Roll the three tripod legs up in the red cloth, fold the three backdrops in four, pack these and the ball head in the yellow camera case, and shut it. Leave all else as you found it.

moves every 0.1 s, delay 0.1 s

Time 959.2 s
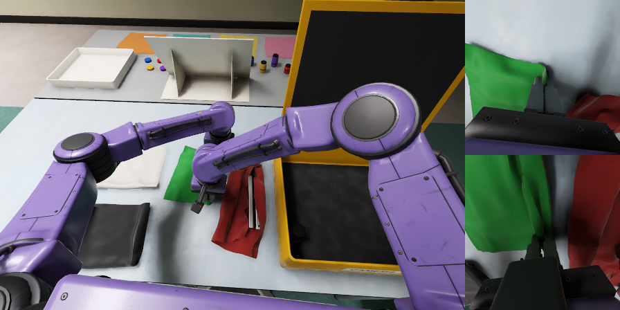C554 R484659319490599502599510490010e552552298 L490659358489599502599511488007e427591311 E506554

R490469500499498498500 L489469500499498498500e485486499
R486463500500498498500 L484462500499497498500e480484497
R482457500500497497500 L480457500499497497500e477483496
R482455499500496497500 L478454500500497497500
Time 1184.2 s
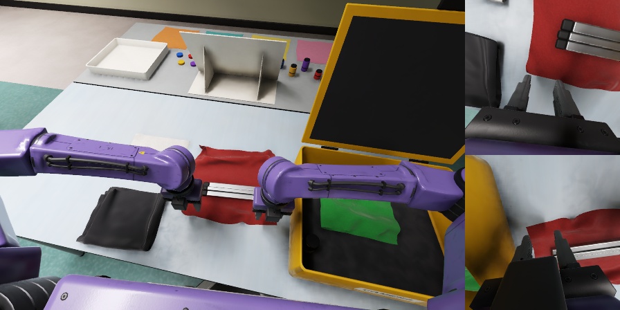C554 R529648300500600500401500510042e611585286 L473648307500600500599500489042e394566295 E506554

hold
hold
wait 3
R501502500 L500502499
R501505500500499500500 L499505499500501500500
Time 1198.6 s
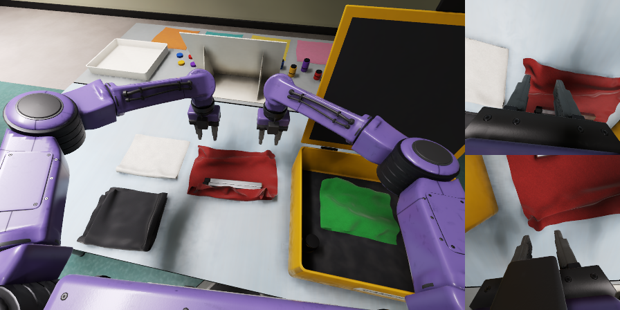C554 R535642364500600500400500509043e587581299 L482642369500600500599500490043e425566312 E506554

R492500483498500500500 L504500482498500500500e493500498
R488500475497500501504 L505500473497500500504
R484500467496500501500 L507501465496500500500
R482501461496501501500e510500497 L507501459496501501500
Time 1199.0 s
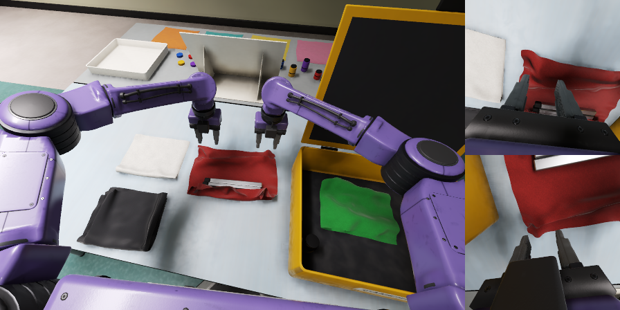C554 R533642359500600498400500509047e589581298 L483642364500600498600500490047e423566312 E506554

R482501458495501500500e510500496 L507501456495501501503
R482502456495501500505e508501497 L506501454495501501505
R484502456495501500500e508500497 L505502454494500501500
R485503456494501501500 L503503454494500501500
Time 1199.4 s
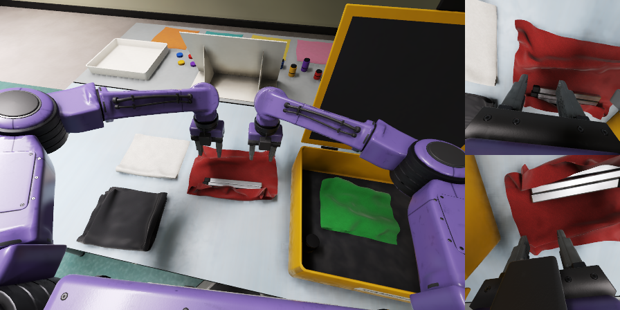C554 R527642346499600493400500510052e592580297 L485642350499600493599500489052e419563310 E506554

R487503455494501501500 L502503455494500501500
R489503455494501501500 L500503454494500501500
R489504451492500501500e508501496 L498505451492500501500e489499495
R490507448490500501503e507505496 L496506448490500501503e490503496
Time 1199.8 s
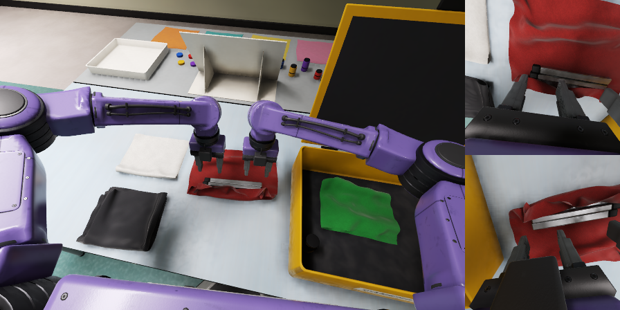C554 R523643333498599488401500511052e595580296 L486643337498599488599500489052e416561308 E506554

R490509447488500501500e504509497 L495509448488500501500
R491511451488500501500 L495511451488500501500
R493513462489500501500 L496513462489500501500
R496515474491500501500 L497515473491500501500
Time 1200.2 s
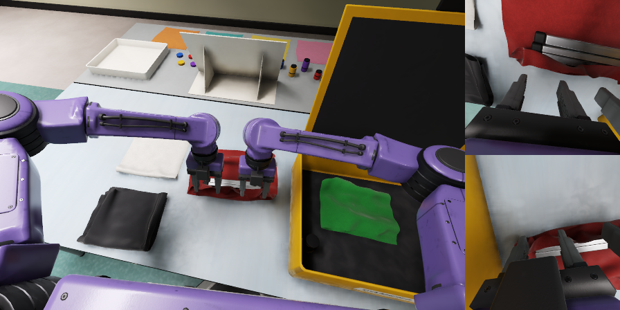C554 R520646316497597477401500511055e597582295 L485646320497597477599500489055e412562307 E506554

R498518484493500501500 L499517485493500501500
R500519491495500501500 L500519491495500501500
R500517496496500501500 L500517496
R500512498 L500513498498500500500
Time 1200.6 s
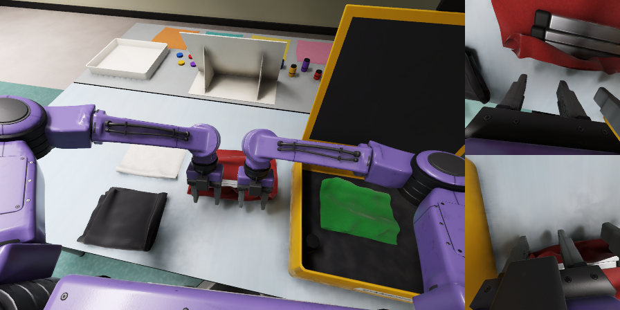C554 R519652309496595468401500511055e597585295 L484652313496595468599500489055e413565308 E506554

R500507502 L500507502
R501503506 L501503506499500500500
R501501510 L501501510
R502501514 L502500514
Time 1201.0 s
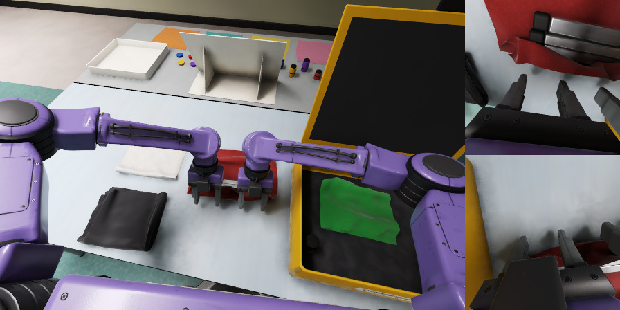C554 R519655310496594467401499511055e596587295 L484655314496594466599500489055e414567309 E506554

R502500517e495503502 L502500517
R502500519 L502500518
R502500519 L502500519
R502500518 L502500519
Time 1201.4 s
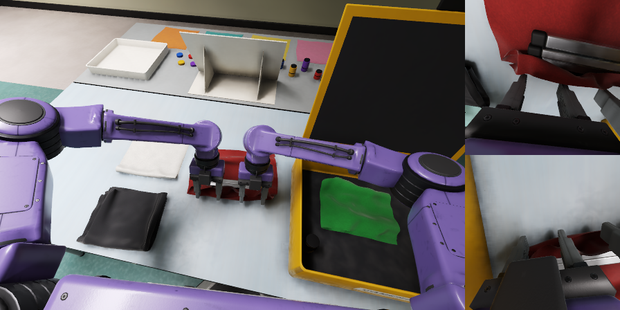C554 R519654315496594467401499511055e595587295 L485654319496594466599500489055e416567309 E506554

R502500517500500500497 L502500517
R502500516 L502500516500500500497
R502500515 L502500514e504506502
R502500514 L502500514e505504502
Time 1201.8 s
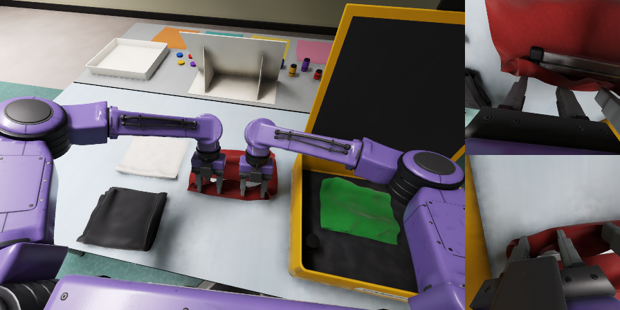C554 R520654321496594466401499511052e593587296 L486654325496594466599500489052e418568310 E506554

R501500513 L502500513e505504502
R501500513 L502500513e506502502
R501499513500500500503 L502500514
R501499513500500500503 L502500514501500500503
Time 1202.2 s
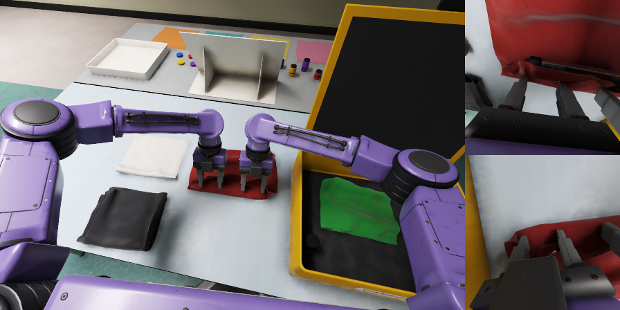C554 R520655325496594466401499511052e591587297 L486654329496594466599500489052e420569311 E506554

R501500514 L502500514
R502500515500500500497 L501500515
R503500516 L501500516
R503499517501500500500e492503502 L501500517
